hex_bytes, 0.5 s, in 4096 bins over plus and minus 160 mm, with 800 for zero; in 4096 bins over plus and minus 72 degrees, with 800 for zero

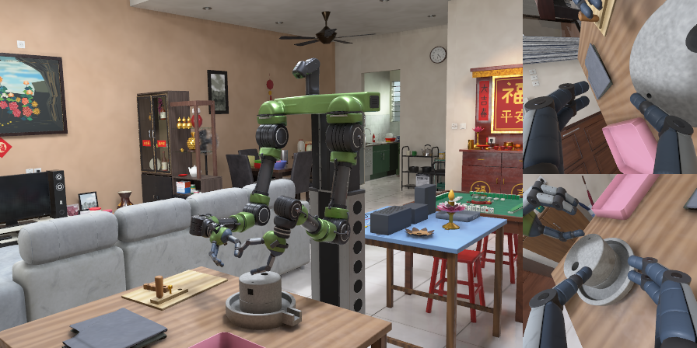R -140 514 1702, 29 52 -81, -90 44 -4, 49, tips 0 -34 146, 12 33 147, -12 33 147. L -61 492 1566, -82 57 -2, 57 81 -11, 57, tips 0 38 145, 12 -37 147, -12 -36 147. Base. Camera 1502, 0 12 99, 100 3 0

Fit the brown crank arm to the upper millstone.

7B887E7327E886B7D59B180080080080080080080080080079F78793667D9E8B2C8BF800800800800800800800800800800800800
